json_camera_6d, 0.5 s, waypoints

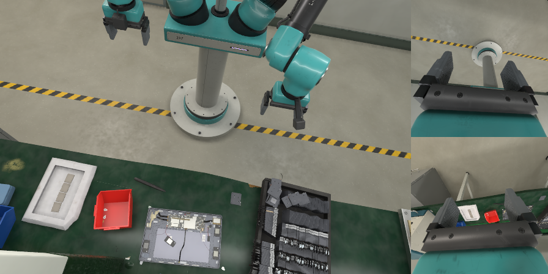R -225 -302 734, -8 45 89, 98 18 0, 89. L 229 -80 761, -8 45 89, -98 -18 0, 94. Camera 874, 8 -45 -89
{"right": {"position": [-0.225, -0.302, 0.734], "rotation": [0.155, -0.877, 0.455, 0.984, 0.176, 0.004], "gripper": 0.089}, "left": {"position": [0.229, -0.080, 0.761], "rotation": [-0.156, 0.877, -0.455, -0.984, -0.177, -0.004], "gripper": 0.094}}

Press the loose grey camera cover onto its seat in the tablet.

{"right": {"position": [-0.172, -0.216, 0.746], "rotation": [-0.413, -0.779, 0.471, 0.905, -0.292, 0.310], "gripper": 0.060}, "left": {"position": [0.229, -0.080, 0.761], "rotation": [-0.156, 0.877, -0.455, -0.984, -0.177, -0.004], "gripper": 0.094}}
